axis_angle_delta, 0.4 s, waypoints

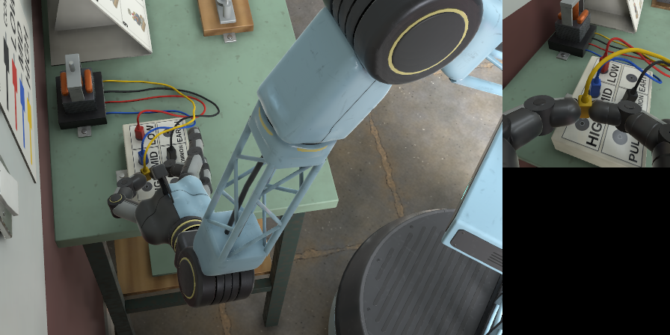R 630 337 92, 76 -47 -45, -53 -85 0, 6, tips 0 -17 157, 30 96 176, 0 12 159, -30 94 176. Camera 234 774 1142, 21 -44 -87, -86 -50 4

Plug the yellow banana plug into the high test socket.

position: 0.1 0.2 -0.2; rotation: 0.42 -0.90 -0.13 0.4; gripper: 0.0; thumb: 0.0 1.3 -0.8; index: 0.0 0.0 0.0; middle: 0.0 -2.2 -1.4; ring: 0.0 0.0 0.0
